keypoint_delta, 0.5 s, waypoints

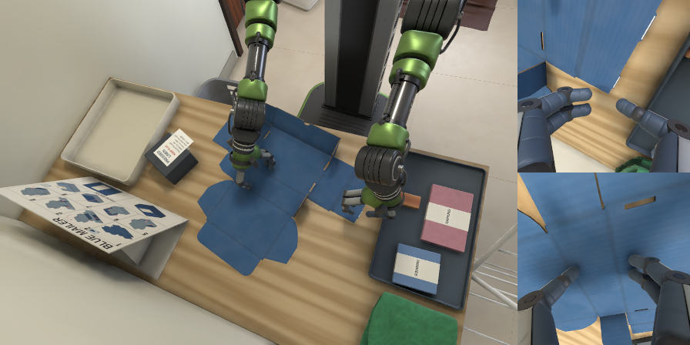R -167 864 368, 14 99 -10, 69 -2 72, 70, tips 0 -44 144, 12 43 145, -12 43 146. L 111 838 228, -37 93 -5, 89 34 -31, 30, tips 0 24 130, 12 -23 130, -12 -23 130. Base. Camera 884, -17 90 39, 98 19 0

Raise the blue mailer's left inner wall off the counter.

R500511501513501513492500492t500502501i500490501m500500500 L495535502504502498496499500t500500499i500500500m500500500 B500500500
